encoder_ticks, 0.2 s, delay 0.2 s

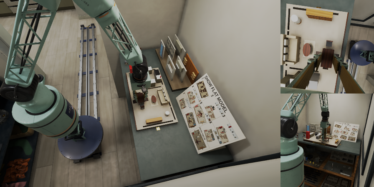R joints 9 38 120 0 22 85, 676 -103 76, 1 0 -100, -100 8 -1, 46. Torso joints 176. Base. Camera 540 -605 949, 14 52 -84, 96 -28 -1
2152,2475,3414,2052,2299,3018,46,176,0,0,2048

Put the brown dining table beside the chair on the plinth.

2151,2476,3414,2049,2299,3021,56,176,0,0,2048
